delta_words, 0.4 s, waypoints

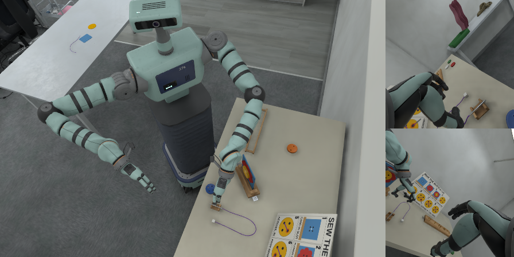R -279 878 315, 36 87 -34, 63 -50 -59, 70, tips 12 -2 105, 18 80 106, 3 81 106. L -12 1037 305, -8 98 -20, 36 21 91, 27, tips 13 -12 91, 13 -66 91, 5 -37 63. Base. Camera 1149, -10 84 54, 99 12 0

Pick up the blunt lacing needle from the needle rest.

R away 1 open 1t500500500i500500500m500500500 L left 13 down 50 near 17 cw 1 close 14t502489500i501508500m499500500 B500500500
